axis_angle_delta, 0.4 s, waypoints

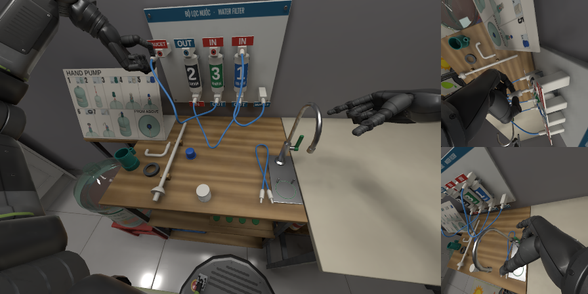R 525 -156 245, -28 81 -52, 95 15 -28, 72, tips 15 -12 123, 15 106 124, 6 44 74, -10 40 66, -21 39 60. L 601 382 322, 51 -79 -32, 15 -29 95, 2, tips 18 -34 106, 19 -57 108, 6 -45 62, -10 -43 56, -22 -42 51. Base. Head 18 39. Camera 175 27 481, 61 24 -75, 30 -95 -5

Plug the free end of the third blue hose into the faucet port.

right position: 0.0 0.0 0.0; rotation: 0.97 -0.19 -0.11 0.1; gripper: 7.2; thumb: 0.0 0.0 0.0; index: 0.0 0.0 0.0; middle: 0.0 0.0 0.0; ring: 0.0 0.0 0.0; little: 0.0 0.0 0.0
left position: 0.0 0.0 0.0; rotation: 0.08 0.88 -0.47 0.1; gripper: 0.0; thumb: 0.2 -2.2 -1.3; index: 0.5 2.1 -1.6; middle: 0.0 0.0 0.0; ring: 0.0 0.0 0.0; little: 0.0 0.0 0.0
base: 0.0 0.0 0.0
